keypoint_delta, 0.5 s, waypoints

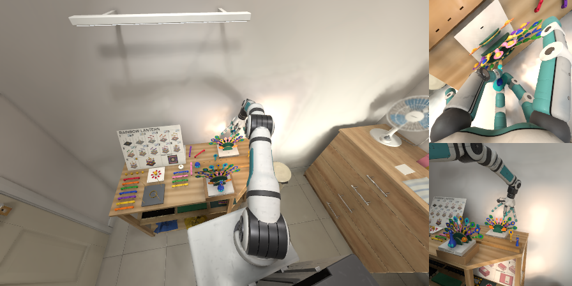R 143 776 813, -31 95 1, -15 -6 99, 2, tips 0 -7 146, 97 -32 141, 7 7 147, -6 8 147, -104 -34 137. Base. Camera 938, 0 74 67, 100 0 0

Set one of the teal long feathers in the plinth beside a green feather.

R499505500499500505501500496t500504498i500500499m495495496r503496498l499500500 B500500500
